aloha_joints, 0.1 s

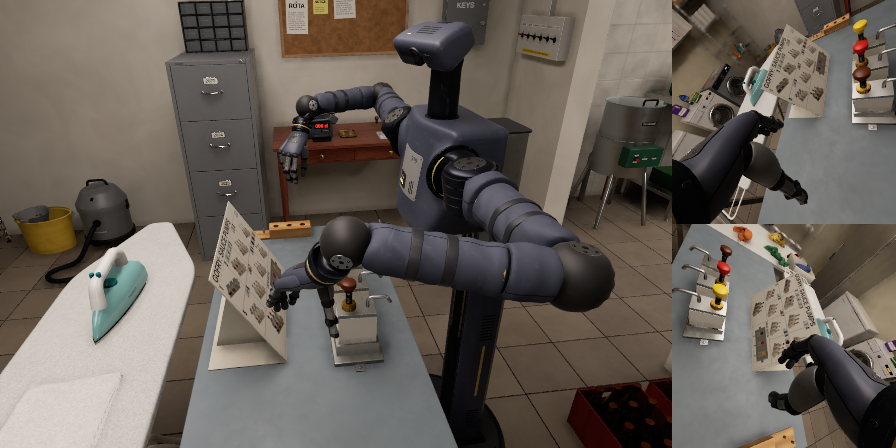R joints 53 98 -49 126 114 -58 -31, 378 -322 303, 1 0 -100, 57 82 0, 45, tips 15 16 124, 23 77 126, 6 77 125, -10 40 66, -21 39 59. L joints 81 93 -73 111 116 -68 -39, 419 380 312, 0 0 -100, -57 82 0, 96, tips 15 12 123, 21 -106 124, 4 -106 125, -13 -107 122, -28 -104 102. Torso joints 780. Base. Camera 465 991 807, -14 -88 -46, -99 16 -2
[1.418, 1.617, -1.276, 1.942, 2.025, -1.183, -0.684, 1.00, 0.015, 0.012, 0.123, 0.021, -0.106, 0.124, 0.004, -0.106, 0.125, -0.013, -0.107, 0.122, -0.028, -0.104, 0.102, 0.931, 1.715, -0.853, 2.203, 1.996, -1.008, -0.534, 0.47, 0.015, 0.016, 0.124, 0.023, 0.077, 0.126, 0.006, 0.077, 0.125, -0.010, 0.040, 0.066, -0.021, 0.039, 0.059, 0.780, 0.000, 0.000, 0.000]

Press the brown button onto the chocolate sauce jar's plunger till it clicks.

[1.418, 1.615, -1.277, 1.940, 2.024, -1.183, -0.684, 1.00, 0.015, 0.012, 0.123, 0.021, -0.106, 0.124, 0.004, -0.106, 0.125, -0.013, -0.107, 0.122, -0.028, -0.104, 0.102, 0.978, 1.817, -0.949, 2.130, 2.124, -1.021, -0.742, 0.47, 0.015, 0.016, 0.124, 0.023, 0.077, 0.126, 0.006, 0.077, 0.125, -0.010, 0.040, 0.065, -0.021, 0.039, 0.059, 0.781, 0.000, 0.000, 0.000]
